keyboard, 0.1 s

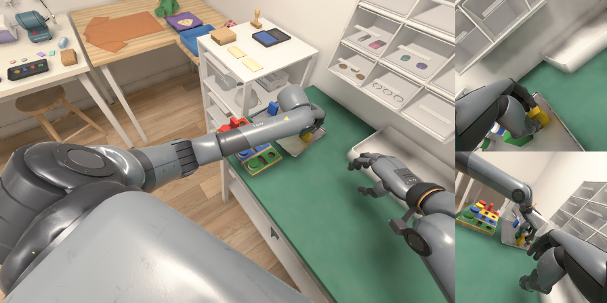R 355 475 233, -5 95 31, -13 -32 94, 44, tips 17 17 124, 26 77 125, 6 77 125, -15 77 121. L 299 552 468, 10 99 5, -85 11 -51, 26, tips 17 -26 123, 25 -68 125, 6 -68 124, -13 -40 67. Base. Camera 610, 0 83 56, 100 0 0

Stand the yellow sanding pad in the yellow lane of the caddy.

-
